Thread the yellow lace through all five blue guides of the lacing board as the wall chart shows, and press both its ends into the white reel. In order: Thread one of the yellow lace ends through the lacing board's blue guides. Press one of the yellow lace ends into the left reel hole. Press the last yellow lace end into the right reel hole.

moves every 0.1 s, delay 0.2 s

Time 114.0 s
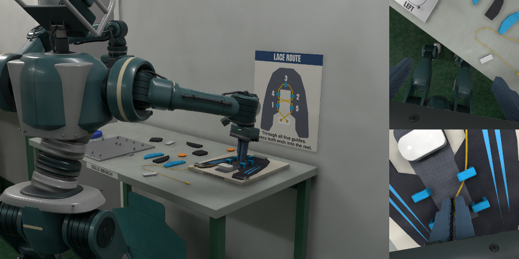C514 R540634662486599491444500583005e535572592 L432571664501600499594499466110e360527684

R514489471493486509500
R512491473492487509500
R502501488492491508500
R492511504493496506500
R491514509
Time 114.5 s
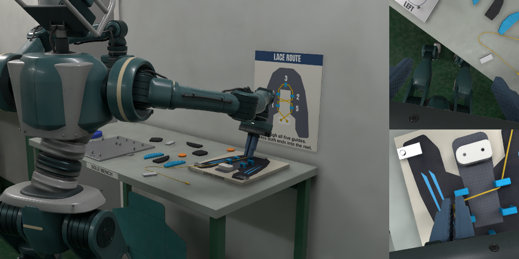C514 R546627650473593474428499570005e535569593 L432571664501600499594499466110e360527684

R495511505
R498506501500501500500
hold
R500500501
hold
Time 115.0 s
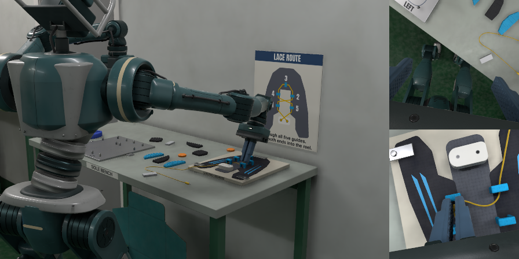C514 R543632652470590468427500569005e532572600 L432571664501600499594499466110e360527684

R501500501
R503503502501500499500
R505505504502500498500
R505507504506500495500
R504507504510500490500
R505507503515500485500
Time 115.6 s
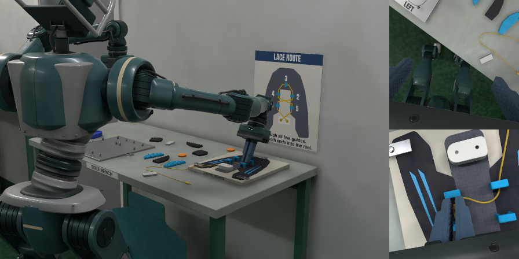C514 R544633653471591470428500569005e532572601 L432571664501600499594499466110e360527684

R505506504518500483500
R504504504516500486500
R502502504511500490500
R501501502506500494500
R501501501502500498510
